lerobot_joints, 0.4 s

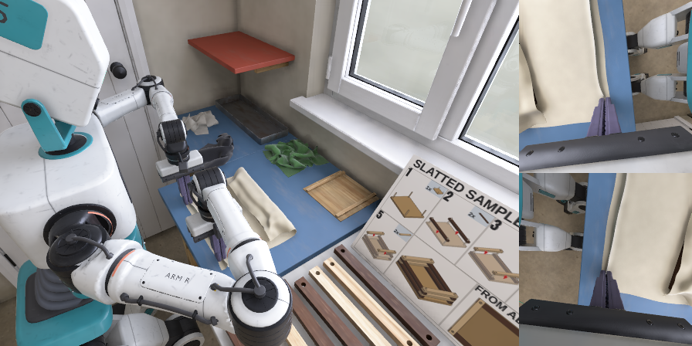R joints 94 53 -93 137 -88 89 -6, 302 -180 773, 0 0 -100, 100 0 0, 2. L joints 91 28 -90 127 -88 90 9, 303 69 773, -1 0 -100, -100 0 1, 2. Torso joints 201. Base. Camera 147 -648 1452, 40 66 -63, 85 -52 -1
{"right_j1.pos": 94.0, "right_j2.pos": 53.0, "right_j3.pos": -92.7, "right_j4.pos": 137.1, "right_j5.pos": -87.8, "right_j6.pos": 88.5, "right_j7.pos": -6.2, "right_grip.pos": 2, "left_j1.pos": 91.4, "left_j2.pos": 27.7, "left_j3.pos": -90.0, "left_j4.pos": 126.7, "left_j5.pos": -88.0, "left_j6.pos": 89.9, "left_j7.pos": 9.2, "left_grip.pos": 2, "t1.pos": 200.5, "forward.pos": 0.0, "left.pos": 0.0, "turn_left.pos": 0.0}

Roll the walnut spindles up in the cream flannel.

{"right_j1.pos": 93.7, "right_j2.pos": 52.9, "right_j3.pos": -92.9, "right_j4.pos": 136.3, "right_j5.pos": -88.4, "right_j6.pos": 88.4, "right_j7.pos": -6.9, "right_grip.pos": 3, "left_j1.pos": 91.2, "left_j2.pos": 27.7, "left_j3.pos": -90.3, "left_j4.pos": 126.0, "left_j5.pos": -88.4, "left_j6.pos": 89.9, "left_j7.pos": 8.4, "left_grip.pos": 4, "t1.pos": 200.0, "forward.pos": 0.1, "left.pos": 0.0, "turn_left.pos": 0.0}
